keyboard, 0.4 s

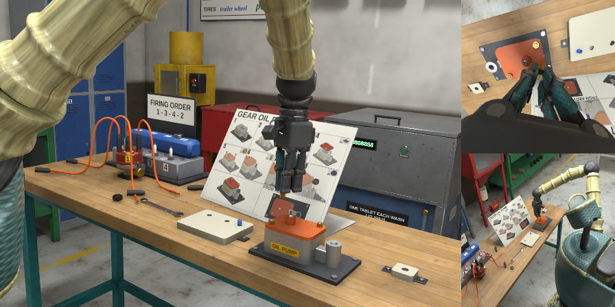R 141 291 953, -1 100 1, -37 -1 93, 11. Camera 447, 1 23 97, 100 -3 0

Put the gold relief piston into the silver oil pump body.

> d73 f29 s66 x2
